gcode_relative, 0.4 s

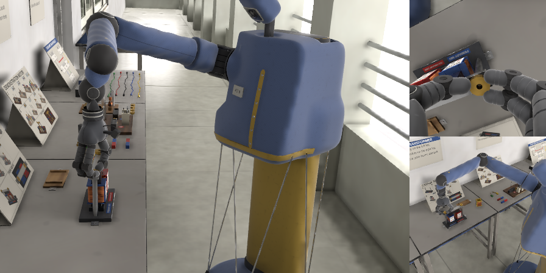R 858 26 155, -1 0 -100, 89 45 -1, 17, tips 0 -21 158, 15 17 159, -15 19 159. Base. Camera 1590 1278 780, -65 -69 -33, -74 68 4

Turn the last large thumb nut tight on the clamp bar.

G91 G1 X0.0 Y0.0 Z0.1 A0.0 B0.0 C-9.8 S1.3
M100 (middle) 0.0 -1.2 -0.8
